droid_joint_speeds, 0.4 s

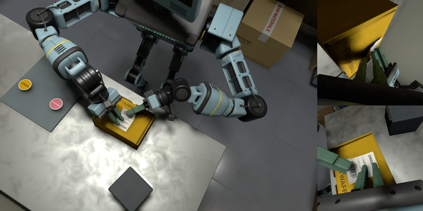R joints 130 27 -85 94 -81 58 -8, 581 17 901, 18 61 -77, 96 -28 0, 13. L joints 109 47 -70 129 -131 49 152, 534 47 914, 59 -68 -44, 54 -7 84, 16. Torso joints 264. Base. Camera 835 169 1752, -41 -4 -91, -38 92 13

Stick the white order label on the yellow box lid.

[0.03, 0.01, 0.01, 0.04, 0.01, 0.02, 0.03, 0.89, 0.22, 0.43, 0.09, 0.14, 0.60, -0.12, -0.39, 0.49, 0.000, 0.000, 0.000, 0.000]
